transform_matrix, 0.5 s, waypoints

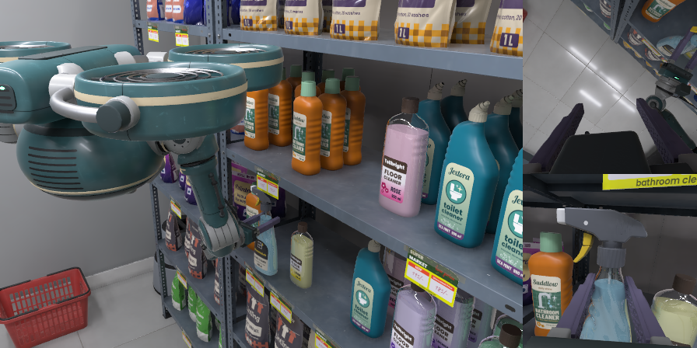R 398 -293 1031, 86 -51 0, -51 -86 0, 43. L 293 -34 1220, 0 0 -100, 0 -100 0, 80. Camera -786 -523 1647, 91 20 -36, 21 -98 0
right matrix: 0.000 -0.505 0.863 0.398 0.005 -0.863 -0.505 -0.293 1.000 0.005 0.003 1.031; gripper: 0.043
left matrix: 1.000 0.003 0.001 0.293 0.003 -1.000 0.000 -0.034 0.001 0.000 -1.000 1.220; gripper: 0.080

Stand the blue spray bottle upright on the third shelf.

right matrix: 0.004 -0.504 0.864 0.445 0.004 -0.864 -0.504 -0.321 1.000 0.006 -0.001 1.027; gripper: 0.034
left matrix: 1.000 0.002 0.001 0.293 0.002 -1.000 0.000 -0.034 0.001 0.000 -1.000 1.220
